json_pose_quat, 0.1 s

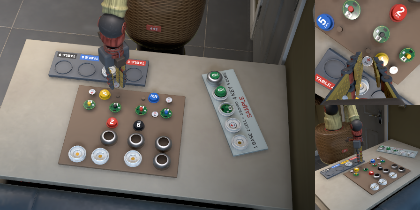R 559 -68 78, 0 0 -100, 69 -72 0, 22. Base. Camera 1612 243 1426, -59 -9 -80, -18 98 2
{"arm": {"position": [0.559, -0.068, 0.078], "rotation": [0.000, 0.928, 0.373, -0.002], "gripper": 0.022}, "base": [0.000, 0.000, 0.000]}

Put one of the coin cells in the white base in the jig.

{"arm": {"position": [0.520, -0.088, 0.096], "rotation": [-0.002, 0.930, 0.367, -0.002], "gripper": 0.016}}
